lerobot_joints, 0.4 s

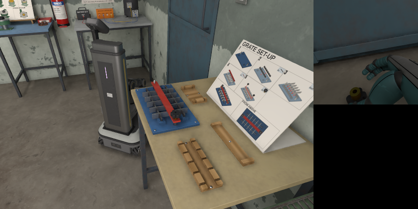R joints 0 106 -8 80 27 -63 77, 486 -113 44, 79 18 -58, 23 -97 0, 56, tips 12 5 104, 20 74 105, 5 73 105. Torso joints 33. Base. Camera -1284 -801 1408, 77 30 -57, 37 -93 -1
{"j1.pos": -0.1, "j2.pos": 105.6, "j3.pos": -7.9, "j4.pos": 80.0, "j5.pos": 26.8, "j6.pos": -63.5, "j7.pos": 77.1, "grip.pos": 69, "thumb_x.pos": 12.2, "thumb_y.pos": 5.2, "thumb_z.pos": 104.0, "index_x.pos": 19.9, "index_y.pos": 74.0, "index_z.pos": 105.2, "middle_x.pos": 5.2, "middle_y.pos": 73.4, "middle_z.pos": 105.1, "t1.pos": 33.4, "forward.pos": 0.0, "left.pos": 0.0, "turn_left.pos": 0.0}

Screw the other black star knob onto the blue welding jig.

{"j1.pos": 0.4, "j2.pos": 109.8, "j3.pos": -7.5, "j4.pos": 72.4, "j5.pos": 27.9, "j6.pos": -60.6, "j7.pos": 74.8, "grip.pos": 69, "thumb_x.pos": 12.4, "thumb_y.pos": 5.2, "thumb_z.pos": 104.0, "index_x.pos": 19.8, "index_y.pos": 73.9, "index_z.pos": 105.3, "middle_x.pos": 5.2, "middle_y.pos": 73.3, "middle_z.pos": 105.0, "t1.pos": 33.4, "forward.pos": 0.2, "left.pos": 0.0, "turn_left.pos": 0.0}
